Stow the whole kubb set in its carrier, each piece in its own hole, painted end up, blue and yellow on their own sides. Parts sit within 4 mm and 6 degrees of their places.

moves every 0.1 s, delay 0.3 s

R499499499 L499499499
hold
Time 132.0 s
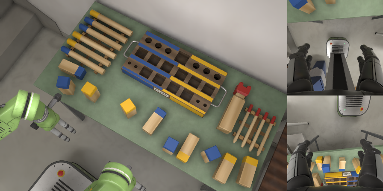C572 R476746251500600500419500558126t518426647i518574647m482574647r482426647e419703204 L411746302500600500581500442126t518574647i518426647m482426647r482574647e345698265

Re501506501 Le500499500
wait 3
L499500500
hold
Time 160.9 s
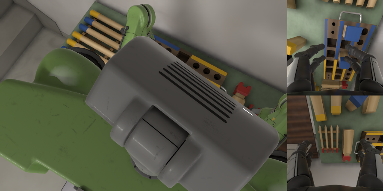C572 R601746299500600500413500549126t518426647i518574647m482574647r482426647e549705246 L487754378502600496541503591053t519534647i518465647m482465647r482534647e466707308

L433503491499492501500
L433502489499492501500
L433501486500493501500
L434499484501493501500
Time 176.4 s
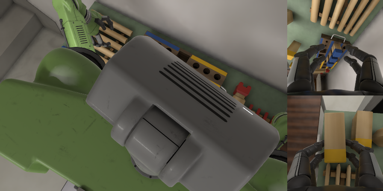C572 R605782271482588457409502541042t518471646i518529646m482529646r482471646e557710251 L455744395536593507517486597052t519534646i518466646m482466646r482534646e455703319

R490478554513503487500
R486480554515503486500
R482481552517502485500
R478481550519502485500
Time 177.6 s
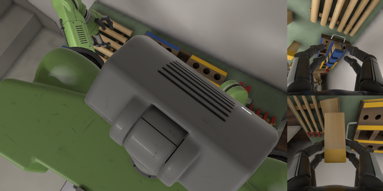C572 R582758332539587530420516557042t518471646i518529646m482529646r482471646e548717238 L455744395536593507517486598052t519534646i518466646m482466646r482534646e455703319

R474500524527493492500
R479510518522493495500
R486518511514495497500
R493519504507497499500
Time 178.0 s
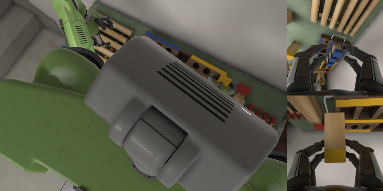C572 R570754346548560564418505556042t518471646i518529646m482529646r482471646e551719229 L455744395536593507517486598052t519534646i518466646m482466646r482534646e455703319

R498514500
R500507498
hold
hold
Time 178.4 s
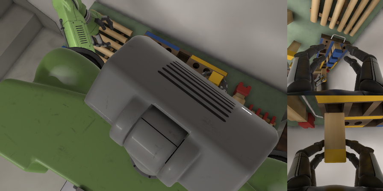C572 R566761349546550573415500553042t518471646i518529646m482529646r482471646e552720228 L455744395536593507517486598052t519534646i518466646m482466646r482534646e455703319

R500499499
R500500499
R500502499500499500500
R500503499
R500504500499499500500
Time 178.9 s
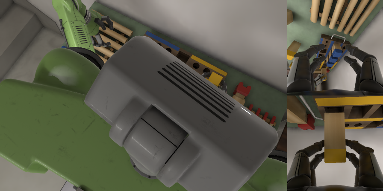C572 R566762349546550573415500553042t518471646i518529646m482529646r482471646e552720228 L455744395536593507517486598052t519534646i518466646m482466647r482534646e455703319

R500504499
R500504499
R500505498
R500506498
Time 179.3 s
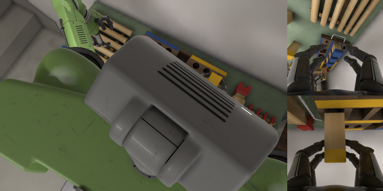C572 R566763349545551573414500552042t518471646i518529646m482529646r482471646e552720228 L455744395536593507517486598052t519534646i518466646m482466646r482534646e455703319

R500508498
R500509499
R500511499
R500512499
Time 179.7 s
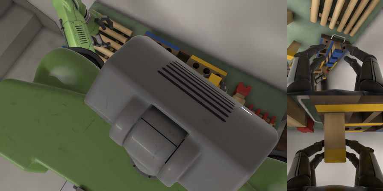C572 R566766349545551573414500552042t518471646i518529646m482529646r482471646e552720229 L455744395536593507517486598052t519534646i518466646m482466646r482534646e455703319

R500512498
R500512498
R500509499
R500506499
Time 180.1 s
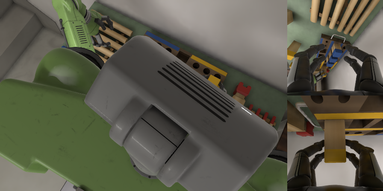C572 R566771350545551573414500552042t518471646i518529646m482529646r482471646e552721230 L455744395536593507517486598052t519534646i518466646m482466646r482534646e455703319

R500504498
hold
hold
hold
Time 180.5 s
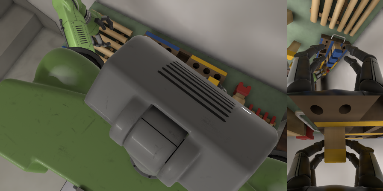C572 R566775350545551573414500552042t518471646i518529646m482529646r482471646e551721231 L455744395536593507517486598052t519534646i518466646m482466646r482534646e455703319

hold
Rt500511497i500482495m500483495r500517495
Rt500500501i500499500m500499500r500501500
Rt500499500i500501500m500501500r500499500
Rt500499500i500501500m500501500r500499500
Rt500499499i500502500m500501500r500499500
Rt500498500i500502500m500502500r500498500
Rt500498500i500502500m500503500r500498500
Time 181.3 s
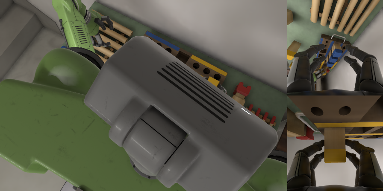C572 R566775349545551573414500552046t518469646i518531646m482531646r482469646e551721231 L455744395536593507517486598052t519534646i518466646m482466646r482534646e455703319

Rm500502500
R498494497i500502500m500502500
R496486492t500499500r500499500
R493477487
R491469484
R489462480500500500500
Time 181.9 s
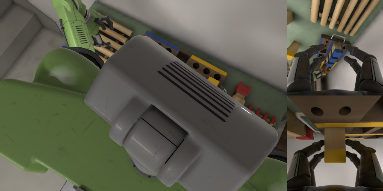C572 R566775349545551573414500552051t518467646i518533646m482533646r482467646e552721230 L455744395536593507517486598052t519534646i518466646m482466646r482534646e455703319

R486458474498500501500
R482462465493501503500
R479473456487501507500
R478489450481502509500
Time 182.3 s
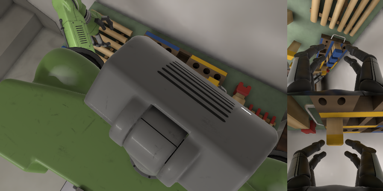C572 R562763343544552573414500552052t518466646i518534646m482534646r482466646e555719223 L455744395537593507517486598052t519534646i518466646m482466646r482534646e455703319

R479505449477503510500
R479516450475503511500
R479520450474503511500
R479521450473503511500
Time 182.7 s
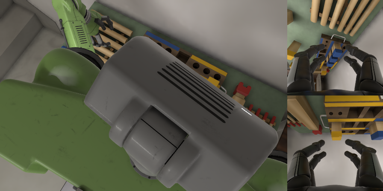C572 R553752323539570560415503553052t518466646i518534646m482534646r482466646e564713217 L455744395537593507517486597052t519534646i518466646m482466646r482534646e455703319

R479520451473503511500
R479521452473503510500e496495505 Le500501500
R480522454474503509500
R483524461478503508500
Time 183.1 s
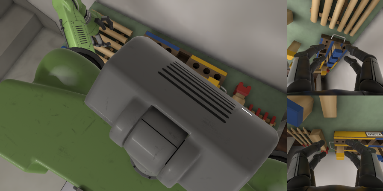C572 R544761301529591529416509554052t518466646i518534646m482534646r482466646e566711218 L455744395536593507517486597052t519534646i518466646m482466646r482534646e455703319

R488527470484502506500
R494528481490501504500
R499525491495501502500
R501517497
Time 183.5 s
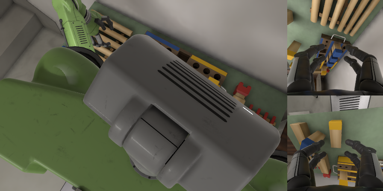C572 R537769284519598499417517553052t518466646i518534646m482534646r482466646e565710219 L455744395536593507517486598052t519534646i518466646m482466646r482534646e455704319

R501508498
R500502499
hold
hold
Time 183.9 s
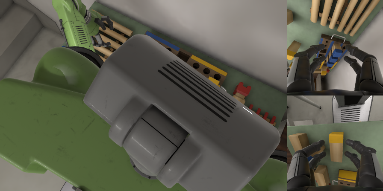C572 R535779279516598490417519552052t518466646i518534646m482534646r482466646e564712219 L455744395536593507517486598052t519534646i518466646m482466646r482534646e455704319

R501506499t500495500i500504500m500504500r500495500
R501513499
R502520499500499500500
R502522499
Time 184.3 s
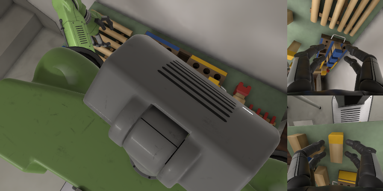C572 R535780279516598490417519552053t518466646i518534646m482534646r482466646e564712219 L455744395536593507517486597052t519534646i518466646m482466646r482534646e455704319

R502521498
R501519498
R501514499
R501510499
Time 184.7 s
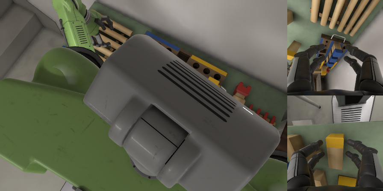C572 R536789279516598490416519551061t518461646i518538646m482538646r482462646e563714220 L455744395536593507517486597052t519534646i518466646m482466646r482534646e455704319

R500505499
R500502499
hold
hold
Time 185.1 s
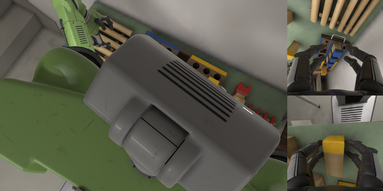C572 R536794279516598490416519552061t518461646i518538646m482538646r482462646e563715220 L455744395536593507517486597052t519534646i518466646m482466646r482534646e455704319

Rt500503500i500497500m500497500r500503500
Rt500508500i500492500m500492500r500508500
Rt500512500i500488500m500488500r500512500
Rt500501500i500499500m500499500r500501500
Rt500505499i500491498m500491498r500509498
Rt500514496i500478494m500478494r500522494
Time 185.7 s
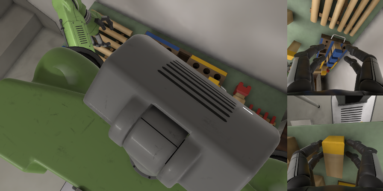C572 R536794279516598490416519552051t518467646i518533646m482533646r482466646e563715220 L455744395536593507517486597052t519534646i518466646m482466646r482534646e455704319

Rt500524493i500466488m500466488r500534488
Rt500523493i500467488m500467488r500533488
R500498499
R500490499
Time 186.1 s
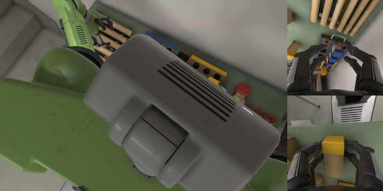C572 R536794279516598490416519552044t518470646i518530646m482530646r482470646e563715220 L455744395536593507517486598052t519534646i518466646m482466646r482534646e455704319

R500481500
R500472503500497498500
R500467508500492496500
R502470518501484491500
R505478527501476487500
